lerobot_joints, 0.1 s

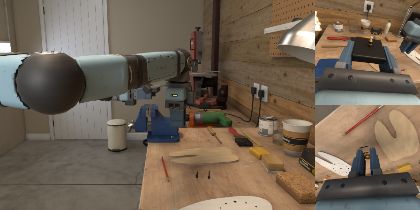R joints 80 70 -77 84 86 -93 -105, 603 -598 144, 0 0 -100, 88 48 0, 14. L joints 70 -22 -77 47 -15 -11 78, 685 -392 202, 56 -83 0, -83 -56 0, 55. Torso joints 283. Camera 32 -1099 341, 69 70 -19, 72 -70 -1
{"right_j1.pos": 80.3, "right_j2.pos": 70.0, "right_j3.pos": -77.4, "right_j4.pos": 84.1, "right_j5.pos": 86.5, "right_j6.pos": -93.3, "right_j7.pos": -104.8, "right_grip.pos": 15, "left_j1.pos": 70.5, "left_j2.pos": -21.8, "left_j3.pos": -76.6, "left_j4.pos": 47.4, "left_j5.pos": -15.1, "left_j6.pos": -10.6, "left_j7.pos": 77.6, "left_grip.pos": 59, "t1.pos": 283.5}

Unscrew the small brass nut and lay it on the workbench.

{"right_j1.pos": 75.8, "right_j2.pos": 72.0, "right_j3.pos": -77.9, "right_j4.pos": 83.5, "right_j5.pos": 86.0, "right_j6.pos": -88.2, "right_j7.pos": -97.6, "right_grip.pos": 0, "left_j1.pos": 70.4, "left_j2.pos": -21.8, "left_j3.pos": -76.5, "left_j4.pos": 47.3, "left_j5.pos": -15.2, "left_j6.pos": -10.5, "left_j7.pos": 77.6, "left_grip.pos": 48, "t1.pos": 283.5}
